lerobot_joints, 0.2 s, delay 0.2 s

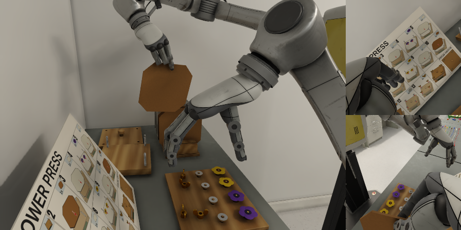R joints 96 52 -78 81 142 -96 -44, 575 -162 366, -40 -28 -87, -31 94 -16, 0, tips 17 43 134, 18 58 135, 7 49 68, -11 47 60. L joints 34 43 -26 145 36 -116 62, 519 218 257, 0 0 -100, -100 0 0, 104, tips 9 10 133, 25 -112 135, 6 -113 135, -11 -113 131. Torso joints 742. Base. Camera 599 571 454, -5 -94 -33, -100 5 2
{"right_j1.pos": 96.4, "right_j2.pos": 51.8, "right_j3.pos": -78.4, "right_j4.pos": 81.4, "right_j5.pos": 142.1, "right_j6.pos": -96.2, "right_j7.pos": -44.1, "right_grip.pos": 0, "right_thumb_x.pos": 17.4, "right_thumb_y.pos": 43.5, "right_thumb_z.pos": 133.6, "right_index_x.pos": 17.7, "right_index_y.pos": 57.9, "right_index_z.pos": 135.0, "right_middle_x.pos": 7.1, "right_middle_y.pos": 48.6, "right_middle_z.pos": 67.6, "right_ring_x.pos": -10.6, "right_ring_y.pos": 46.8, "right_ring_z.pos": 60.3, "left_j1.pos": 33.9, "left_j2.pos": 42.7, "left_j3.pos": -25.9, "left_j4.pos": 144.5, "left_j5.pos": 36.3, "left_j6.pos": -115.6, "left_j7.pos": 61.5, "left_grip.pos": 100, "left_thumb_x.pos": 8.8, "left_thumb_y.pos": 10.0, "left_thumb_z.pos": 133.1, "left_index_x.pos": 24.9, "left_index_y.pos": -112.4, "left_index_z.pos": 134.9, "left_middle_x.pos": 6.5, "left_middle_y.pos": -112.6, "left_middle_z.pos": 135.3, "left_ring_x.pos": -11.3, "left_ring_y.pos": -113.2, "left_ring_z.pos": 131.3, "t1.pos": 742.1, "forward.pos": 0.0, "left.pos": 0.0, "turn_left.pos": 0.0}

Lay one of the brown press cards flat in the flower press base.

{"right_j1.pos": 101.5, "right_j2.pos": 44.9, "right_j3.pos": -79.4, "right_j4.pos": 88.3, "right_j5.pos": 131.6, "right_j6.pos": -94.4, "right_j7.pos": -43.3, "right_grip.pos": 0, "right_thumb_x.pos": 19.3, "right_thumb_y.pos": 61.8, "right_thumb_z.pos": 126.3, "right_index_x.pos": 20.8, "right_index_y.pos": 39.6, "right_index_z.pos": 127.2, "right_middle_x.pos": 7.1, "right_middle_y.pos": 48.5, "right_middle_z.pos": 67.4, "right_ring_x.pos": -10.6, "right_ring_y.pos": 46.9, "right_ring_z.pos": 60.3, "left_j1.pos": 33.9, "left_j2.pos": 42.7, "left_j3.pos": -25.9, "left_j4.pos": 144.4, "left_j5.pos": 36.3, "left_j6.pos": -115.5, "left_j7.pos": 61.5, "left_grip.pos": 100, "left_thumb_x.pos": 8.8, "left_thumb_y.pos": 10.0, "left_thumb_z.pos": 133.1, "left_index_x.pos": 24.9, "left_index_y.pos": -112.4, "left_index_z.pos": 134.9, "left_middle_x.pos": 6.5, "left_middle_y.pos": -112.6, "left_middle_z.pos": 135.3, "left_ring_x.pos": -11.3, "left_ring_y.pos": -113.2, "left_ring_z.pos": 131.3, "t1.pos": 742.2, "forward.pos": 0.1, "left.pos": 0.0, "turn_left.pos": 0.0}
